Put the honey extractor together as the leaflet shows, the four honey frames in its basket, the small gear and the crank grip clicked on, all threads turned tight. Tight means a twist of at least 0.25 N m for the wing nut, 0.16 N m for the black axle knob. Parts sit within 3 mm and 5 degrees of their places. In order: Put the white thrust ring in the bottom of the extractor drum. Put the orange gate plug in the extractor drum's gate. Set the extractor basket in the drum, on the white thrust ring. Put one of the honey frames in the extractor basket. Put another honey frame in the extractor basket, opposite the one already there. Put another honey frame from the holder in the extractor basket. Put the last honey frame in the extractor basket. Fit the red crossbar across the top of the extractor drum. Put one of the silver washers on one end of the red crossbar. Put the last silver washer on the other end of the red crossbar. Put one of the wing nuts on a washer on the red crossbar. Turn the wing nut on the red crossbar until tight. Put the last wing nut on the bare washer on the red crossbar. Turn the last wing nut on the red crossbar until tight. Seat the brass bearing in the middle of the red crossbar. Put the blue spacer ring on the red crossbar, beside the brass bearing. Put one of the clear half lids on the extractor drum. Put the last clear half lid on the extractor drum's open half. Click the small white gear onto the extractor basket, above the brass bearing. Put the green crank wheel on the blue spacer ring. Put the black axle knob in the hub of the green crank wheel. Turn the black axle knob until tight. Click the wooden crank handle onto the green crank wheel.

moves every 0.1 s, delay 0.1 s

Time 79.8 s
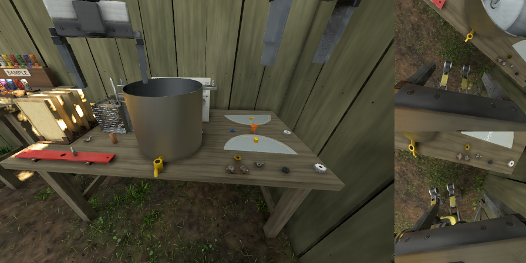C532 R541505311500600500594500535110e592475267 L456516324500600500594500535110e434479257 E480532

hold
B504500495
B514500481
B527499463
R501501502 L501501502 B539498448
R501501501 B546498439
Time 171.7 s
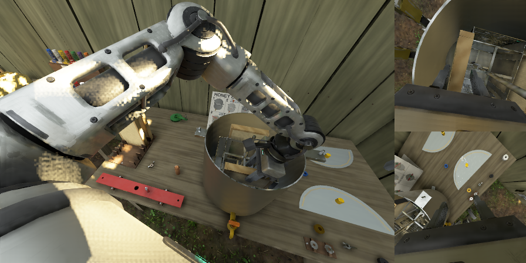C546 R618570282519597516564500423062e626526204 L543604303474596507526500596048e497514313 E526546

hold
hold
L500498500
L500490500
L500479500
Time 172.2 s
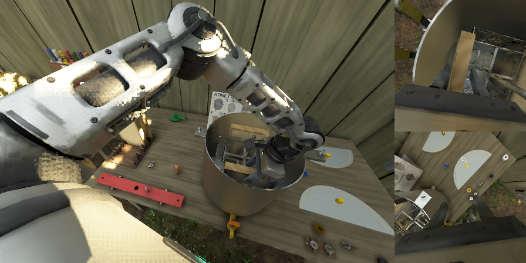C546 R618570282519597516564500423062e626526204 L543604302474596507526500596048e497514313 E526546

L499465501
L495456503
L480459511
L465469520
L453481527
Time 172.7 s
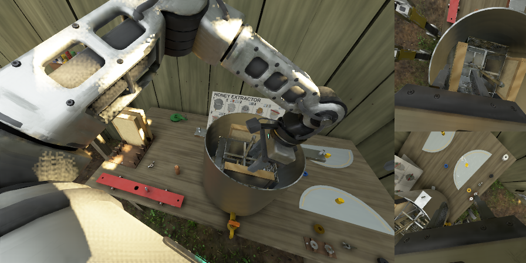C546 R618570282519597516564500423062e625526204 L539587304474596507526500596048e489503314 E526546

L447491530e448485515
L445498531e447490513
L446501531500499500500e446495510
L445503531e446499507
L445504531e443508507
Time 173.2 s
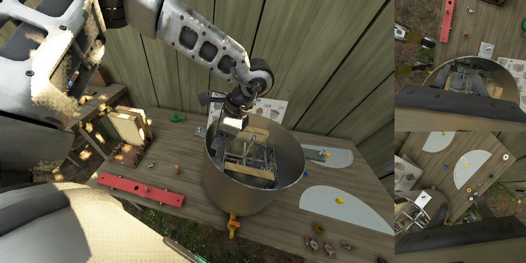C546 R618570282519597516564500423062e626526204 L512582320474596507526500597048e461496322 E526546

L446504531e439519506
L445505531e438526502
L445505532e439530497
L445505532e445526491
L445505531e450525486
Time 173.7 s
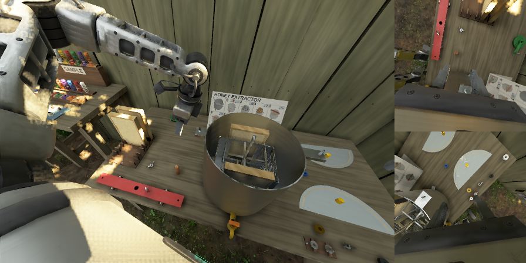C546 R618570282519597516564500423062e626526204 L482584337475596506526500597048e429506323 E526546

L445505531
L445505531e461522481
L445505531e467520481
L445505531500500500500e472515481
L446505532
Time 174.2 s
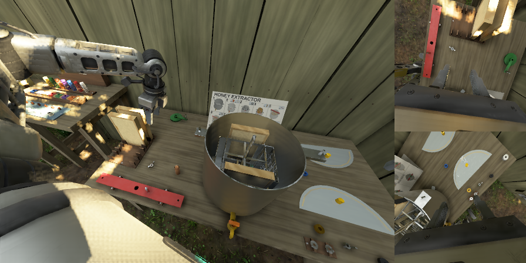C546 R618570282519597516564500423062e626526204 L452587353474596506525500597048e406518314 E526546

L446505532
L446505531
L446506531501500500500
L447508531
L449511530
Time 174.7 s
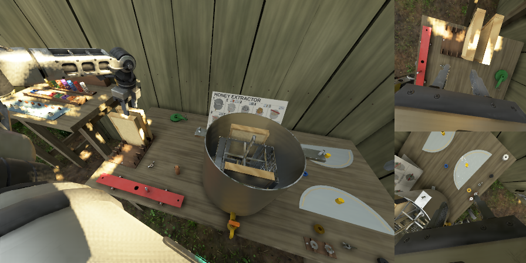C546 R618570282519597516564500423062e626526204 L423590370475597506525500597048e397523307 E526546

L455514527
L471517518
L486518510
L497511504
L500504502
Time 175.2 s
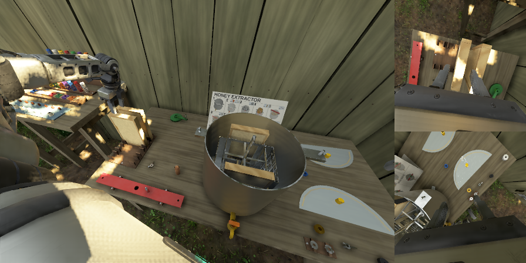C546 R618570282519597516564500423062e626526204 L403598381475597506525500597048e400526310 E526546

hold
hold
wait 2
L501499500
hold
L501500500
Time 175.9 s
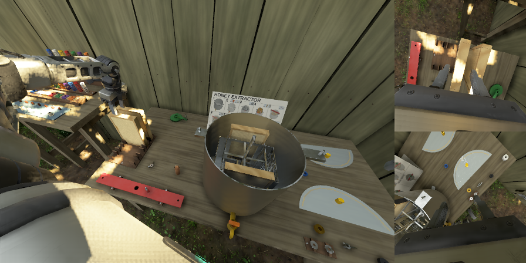C546 R618570282519597516564500423062e626526204 L403598382474596507526500597048e400526310 E526546

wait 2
L500507500
L500513501
L499517501
L499518501
L500518500
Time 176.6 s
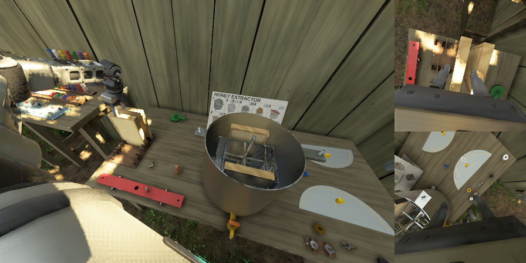C546 R618570282519597516564500423062e626526204 L403603382474596507526500597048e401528311 E526546

L500517500
L500515500
L500513500
L500507500
hold
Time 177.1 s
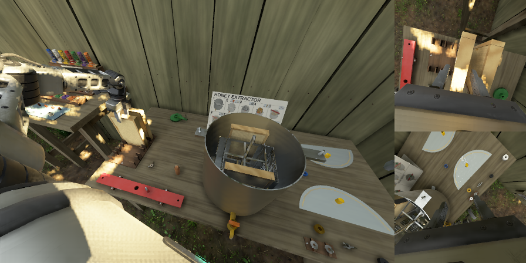C546 R618570282519597516564500423062e626526204 L403612382474596507526500597048e403530313 E526546

L500500500
L500500500500500500460
L500500500500500500460
L500500500500500500460
L500500500500500500490
L500500500500500500490
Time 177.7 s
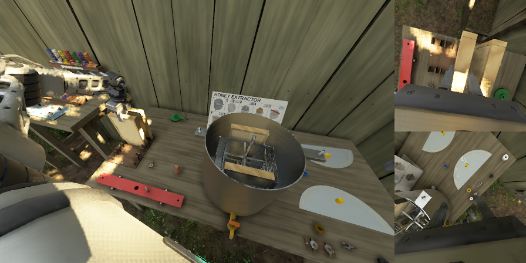C546 R618570282519597516564500423062e626526204 L403613382475596507526500597028e403530313 E526546

L500500500500500500490
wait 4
L500489500
L500476500
L501458501
L502444500500501500500
L503439499
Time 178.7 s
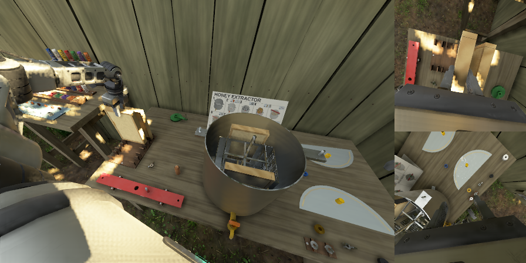C546 R618570282519597516564500423062e626526204 L403601382474596506526501597028e401528311 E526546

L505440499501501499500
L509442497501503499500
L513443494501505500500e496486494
L520446491500507500500e498486495
L527450488500509499500e499487496
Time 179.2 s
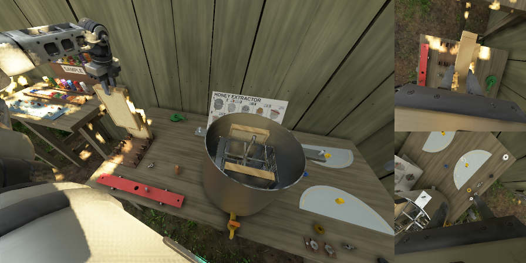C546 R618570282519597516564500423062e626526204 L406573380475597507530501595028e398521307 E526546

L536457484500512499500
L542465481500514499500
L547472478500516499500
L549477477500518499500
L550481476500518500500
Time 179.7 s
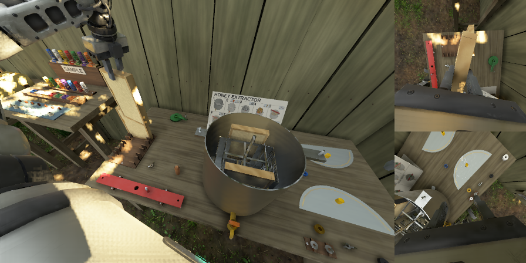C546 R618570282519597516564500423062e626526204 L428551370480597513554500584028e398516306 E526546

L551483476500518500500
L551482475500519500500e511485506
L551480476501519500500
L550479476501518500500
L550479476501518500500
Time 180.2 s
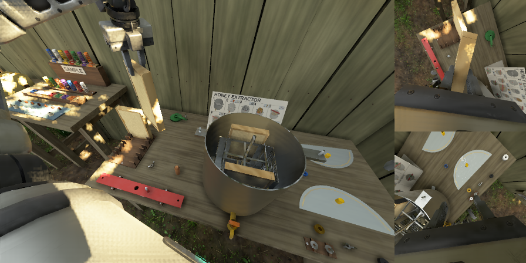C546 R618570282519597516564500423062e626526204 L454542357485597519579500561028e403510309 E526546

L550478477501517500500
L550477478501517501500e528476509
L550478478502516501500e530476508
L550478478502516500500e532477507
L551480479502515500500e535479506
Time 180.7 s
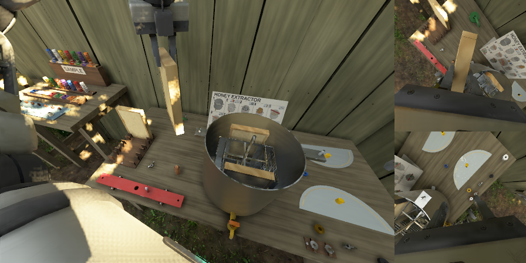C546 R618570282519597516564500423062e626526204 L481532345491596525594500534028e416499314 E526546

L551481480502514500500e538479504
L552483480502513500500e541481503
L553484480502513500500e543483501
L553486481502512500500e545485499
L554488482502511500500e546487497
